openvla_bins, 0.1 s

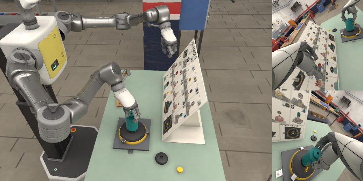R -23 117 1016, 6 74 67, 59 51 -62, 52, tips 13 15 134, 26 84 136, 7 84 135, -11 47 60. L 178 -205 1212, 4 75 66, -42 -59 69, 15, tips 16 -29 122, 18 -72 124, 7 -47 80, -11 -44 71. Base. Camera 910, -4 -75 -66

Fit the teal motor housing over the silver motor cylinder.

128 128 128 128 120 119 130 128 128 128 128 128 128 128 128 128 128 128 128 128 128 128 128 128 128 35 128 128 128 128 128 128 128 128 128 128 128 128 128 128 128
